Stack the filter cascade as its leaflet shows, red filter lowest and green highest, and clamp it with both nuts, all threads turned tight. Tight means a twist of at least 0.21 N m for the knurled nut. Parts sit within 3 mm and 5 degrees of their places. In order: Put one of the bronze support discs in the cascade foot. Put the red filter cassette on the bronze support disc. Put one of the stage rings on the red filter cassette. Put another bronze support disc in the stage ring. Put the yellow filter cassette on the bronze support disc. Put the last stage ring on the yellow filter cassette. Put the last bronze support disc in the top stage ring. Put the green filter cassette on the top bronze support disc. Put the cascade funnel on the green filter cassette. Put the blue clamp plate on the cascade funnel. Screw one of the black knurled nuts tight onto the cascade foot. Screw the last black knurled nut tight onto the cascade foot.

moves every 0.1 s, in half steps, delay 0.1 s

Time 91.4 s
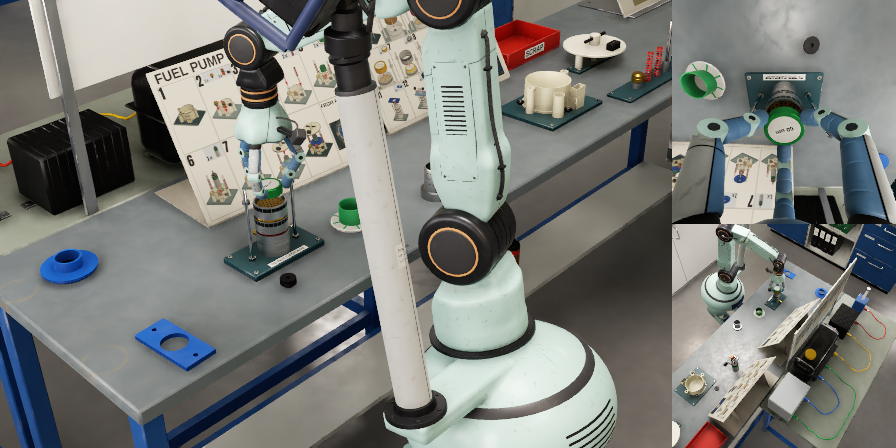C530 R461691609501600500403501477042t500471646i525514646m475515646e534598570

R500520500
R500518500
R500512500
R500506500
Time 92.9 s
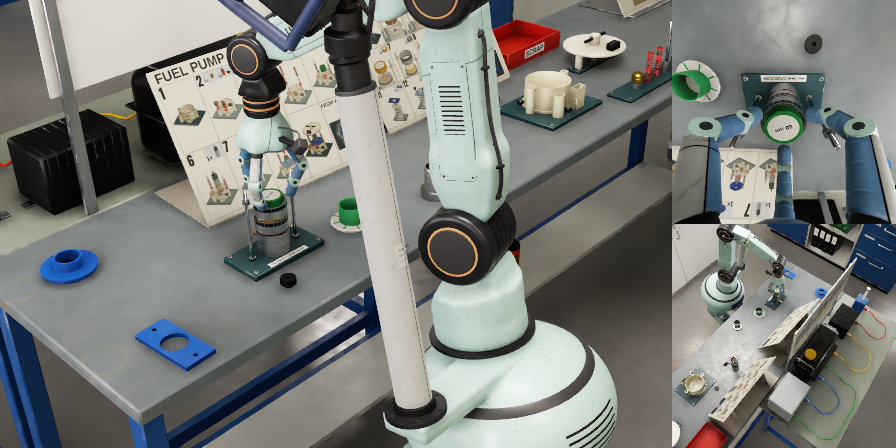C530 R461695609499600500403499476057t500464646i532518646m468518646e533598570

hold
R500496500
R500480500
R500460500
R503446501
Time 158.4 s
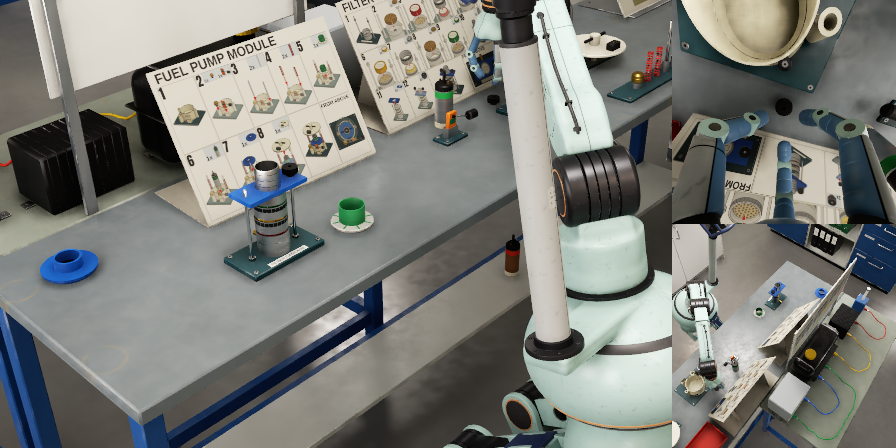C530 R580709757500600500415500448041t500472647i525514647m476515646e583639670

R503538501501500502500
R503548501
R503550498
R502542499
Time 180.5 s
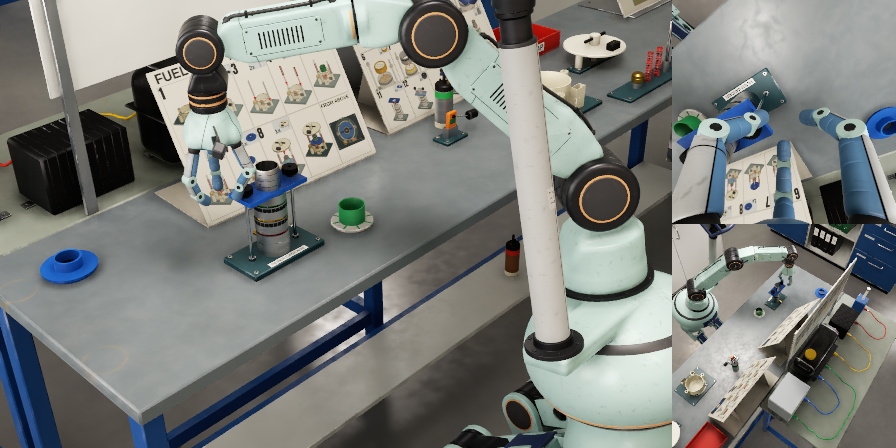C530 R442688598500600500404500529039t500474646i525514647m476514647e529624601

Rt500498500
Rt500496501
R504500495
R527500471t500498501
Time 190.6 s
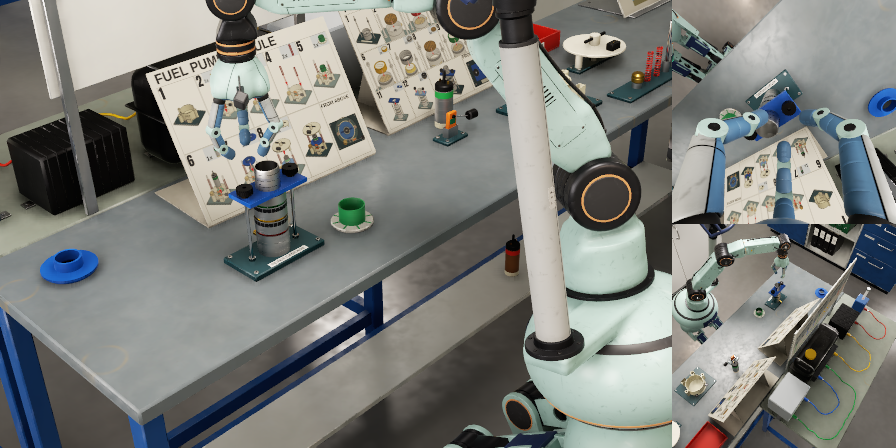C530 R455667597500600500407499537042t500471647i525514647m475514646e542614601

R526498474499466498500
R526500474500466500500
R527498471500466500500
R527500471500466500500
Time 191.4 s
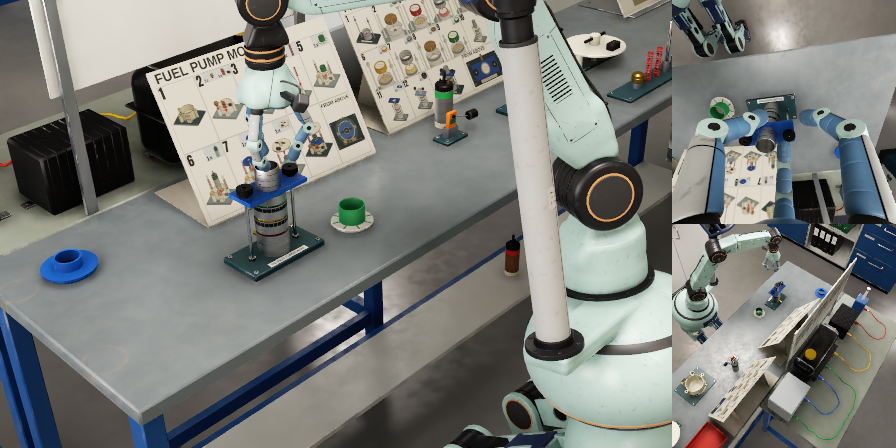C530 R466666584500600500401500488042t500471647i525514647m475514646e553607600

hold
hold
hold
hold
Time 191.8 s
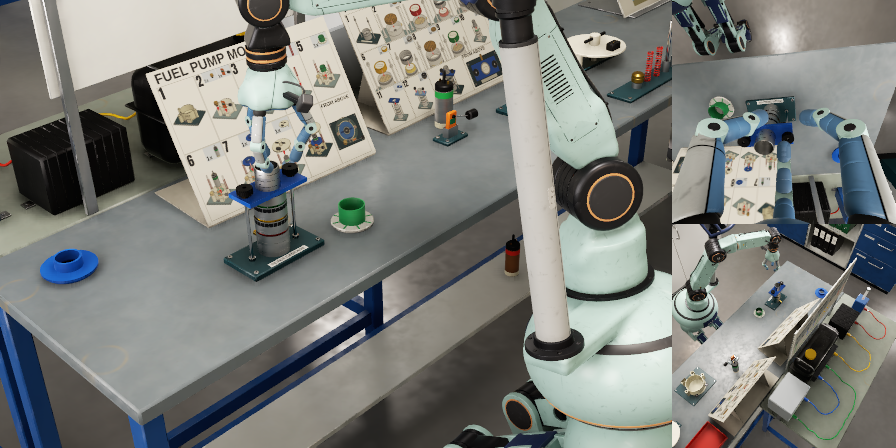C530 R467666584500600500401500486042t500471647i525514647m475514646e553607600

hold
hold
hold
hold
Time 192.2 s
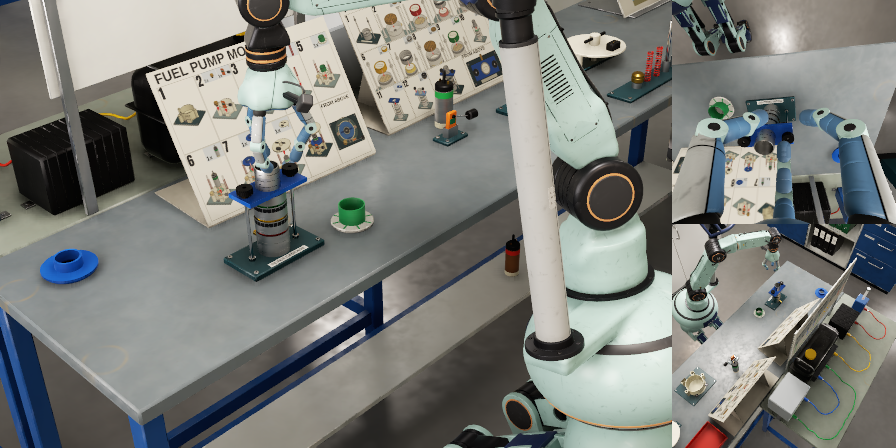C530 R467666584500600500401501486042t500471647i525514647m475514646e553607600

hold
hold
hold
hold
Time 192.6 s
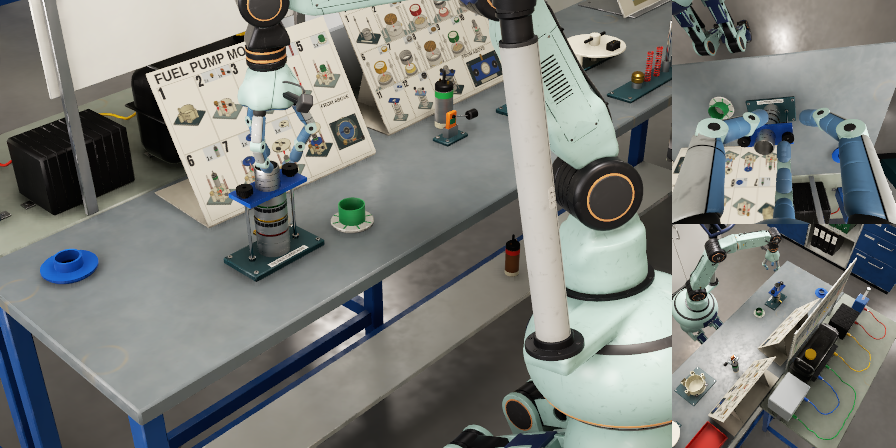C530 R467666584500600500401501486042t500471647i525514647m475514646e553607600

done
